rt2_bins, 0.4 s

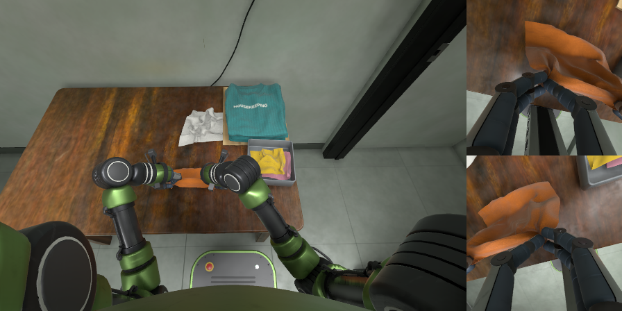R 386 60 170, 22 5 -98, -24 -96 -10, 0, tips 0 -8 145, 12 4 146, -12 4 147. L 387 218 170, 22 -5 -97, 24 -97 10, 0, tips 0 8 145, 12 -4 146, -12 -4 147. Base. Head 0 60. Camera 98 1 859, 50 0 -87, 0 -100 0

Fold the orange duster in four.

0 128 128 134 128 128 128 255 128 128 128 128 128 128 128 128 128 128 128 134 128 127 128 255 128 128 128 128 128 128 128 128 128 128 128 128 128 128
